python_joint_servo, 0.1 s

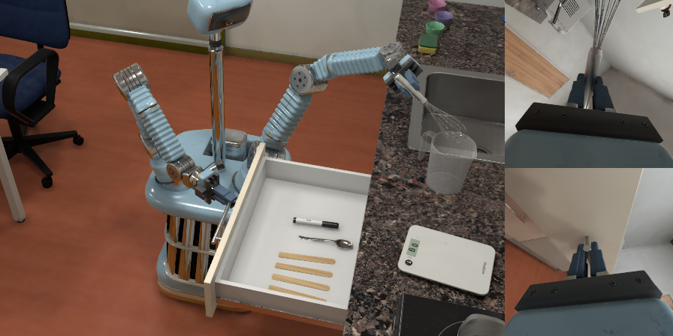R joints -39 20 1 132 -27 -46 93, 418 181 37, 47 88 0, 0 0 100, 12. L joints 16 -14 -39 56 60 53 -113, 298 639 444, 95 25 17, -29 61 74, 19. Torso joints 248. Camera 1761 588 1374, -73 -19 -65, -25 97 1
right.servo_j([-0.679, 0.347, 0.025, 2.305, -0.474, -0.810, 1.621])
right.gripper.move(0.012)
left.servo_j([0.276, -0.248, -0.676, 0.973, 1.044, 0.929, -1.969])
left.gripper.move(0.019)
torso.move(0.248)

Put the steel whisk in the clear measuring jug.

right.servo_j([-0.681, 0.348, 0.024, 2.303, -0.465, -0.808, 1.617])
right.gripper.move(0.000)
left.servo_j([0.278, -0.215, -0.789, 1.020, 1.140, 0.967, -1.910])
left.gripper.move(0.000)
